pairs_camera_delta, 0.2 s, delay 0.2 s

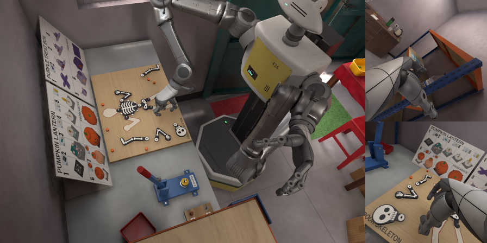R -82 -40 1226, -1 68 74, -88 34 -32, 30, tips 15 19 122, 16 83 124, 7 47 80, -11 44 71. L 209 102 593, -92 29 -26, -38 -84 38, 104, tips 9 10 133, 25 -112 135, 7 -113 135, -11 -113 131. Base. Camera 1108, 11 -52 -85

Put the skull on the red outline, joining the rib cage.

R: position x=+67 y=+62 z=-10 rotation rx=+9.0 ry=-9.5 rz=-3.6 thumb thumb_x=+0 thumb_y=+0 thumb_z=+0 index index_x=+0 index_y=-1 index_z=+0 middle middle_x=+0 middle_y=+0 middle_z=-1 ring ring_x=+0 ring_y=+0 ring_z=+0 | L: position x=+1 y=+1 z=+0 rotation rx=+0.0 ry=+0.0 rz=+0.1 | base forward=+0 left=+0 turn_left=+0.0
